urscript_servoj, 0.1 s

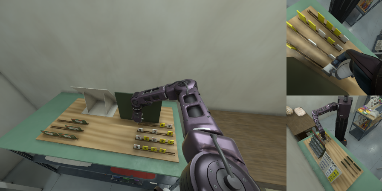R joints 89 53 -115 91 91 -64 -94, 481 -295 125, 37 -42 -83, -54 62 -56, 0, tips 13 33 104, 19 46 105, 5 46 105, -8 35 47, -18 35 43. Torso joints 790. Base. Camera 121 -54 683, 63 -46 -63, -59 -81 0
servoj([1.5496, 0.9278, -2.0125, 1.5914, 1.5968, -1.1119, -1.6404])
rq_move(255)
set_thumb([0.013, 0.033, 0.104])
set_index([0.019, 0.046, 0.105])
set_middle([0.005, 0.046, 0.105])
set_ring([-0.008, 0.035, 0.047])
set_little([-0.018, 0.035, 0.043])
set_torso([0.790])
set_base([0.000, 0.000, 0.0000])

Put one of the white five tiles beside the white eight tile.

servoj([1.5784, 0.9541, -1.9639, 1.6061, 1.7035, -1.1593, -1.4562])
set_thumb([0.013, 0.040, 0.102])
set_index([0.018, 0.041, 0.103])
set_middle([0.005, 0.042, 0.103])
set_ring([-0.009, 0.035, 0.047])
set_little([-0.018, 0.035, 0.044])
set_base([0.000, 0.000, 0.0001])
